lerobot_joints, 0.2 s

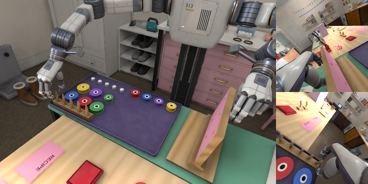R joints 81 56 -90 72 71 -46 27, 687 -415 63, 0 0 -100, 100 -5 0, 33, tips 15 22 124, 24 70 125, 6 71 125, -10 40 67, -21 39 60. L joints 110 63 -119 119 40 -43 81, 588 237 162, 28 -16 -95, -96 4 -29, 46, tips 15 -16 124, 23 -77 126, 7 -77 125, -10 -40 66, -21 -39 59. Torso joints 645. Base. Camera 1086 122 535, -73 -31 -60, -43 90 6
{"right_j1.pos": 80.6, "right_j2.pos": 56.0, "right_j3.pos": -90.3, "right_j4.pos": 72.4, "right_j5.pos": 71.2, "right_j6.pos": -46.5, "right_j7.pos": 27.3, "right_grip.pos": 34, "right_thumb_x.pos": 15.0, "right_thumb_y.pos": 22.5, "right_thumb_z.pos": 124.3, "right_index_x.pos": 23.9, "right_index_y.pos": 70.0, "right_index_z.pos": 125.5, "right_middle_x.pos": 6.1, "right_middle_y.pos": 71.2, "right_middle_z.pos": 125.0, "right_ring_x.pos": -9.8, "right_ring_y.pos": 40.3, "right_ring_z.pos": 66.5, "right_little_x.pos": -21.3, "right_little_y.pos": 39.1, "right_little_z.pos": 59.8, "left_j1.pos": 109.9, "left_j2.pos": 63.4, "left_j3.pos": -119.4, "left_j4.pos": 118.7, "left_j5.pos": 40.0, "left_j6.pos": -43.4, "left_j7.pos": 80.9, "left_grip.pos": 48, "left_thumb_x.pos": 14.9, "left_thumb_y.pos": -16.1, "left_thumb_z.pos": 124.2, "left_index_x.pos": 23.4, "left_index_y.pos": -77.3, "left_index_z.pos": 125.9, "left_middle_x.pos": 6.8, "left_middle_y.pos": -77.4, "left_middle_z.pos": 124.8, "left_ring_x.pos": -9.9, "left_ring_y.pos": -40.2, "left_ring_z.pos": 65.9, "left_little_x.pos": -21.3, "left_little_y.pos": -39.0, "left_little_z.pos": 59.2, "t1.pos": 644.7, "forward.pos": 0.0, "left.pos": 0.0, "turn_left.pos": 0.0}

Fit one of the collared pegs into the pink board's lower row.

{"right_j1.pos": 79.2, "right_j2.pos": 55.7, "right_j3.pos": -90.3, "right_j4.pos": 71.8, "right_j5.pos": 70.6, "right_j6.pos": -45.1, "right_j7.pos": 27.6, "right_grip.pos": 28, "right_thumb_x.pos": 15.0, "right_thumb_y.pos": 26.0, "right_thumb_z.pos": 124.3, "right_index_x.pos": 23.9, "right_index_y.pos": 65.0, "right_index_z.pos": 125.5, "right_middle_x.pos": 6.1, "right_middle_y.pos": 67.1, "right_middle_z.pos": 125.0, "right_ring_x.pos": -10.7, "right_ring_y.pos": 40.3, "right_ring_z.pos": 66.0, "right_little_x.pos": -20.8, "right_little_y.pos": 39.1, "right_little_z.pos": 59.6, "left_j1.pos": 109.9, "left_j2.pos": 63.4, "left_j3.pos": -119.4, "left_j4.pos": 118.8, "left_j5.pos": 39.9, "left_j6.pos": -43.4, "left_j7.pos": 80.9, "left_grip.pos": 48, "left_thumb_x.pos": 15.1, "left_thumb_y.pos": -15.4, "left_thumb_z.pos": 124.6, "left_index_x.pos": 24.4, "left_index_y.pos": -76.3, "left_index_z.pos": 124.9, "left_middle_x.pos": 6.9, "left_middle_y.pos": -77.3, "left_middle_z.pos": 124.8, "left_ring_x.pos": -9.9, "left_ring_y.pos": -39.8, "left_ring_z.pos": 66.2, "left_little_x.pos": -21.1, "left_little_y.pos": -39.1, "left_little_z.pos": 58.5, "t1.pos": 644.7, "forward.pos": 0.0, "left.pos": 0.2, "turn_left.pos": 0.0}
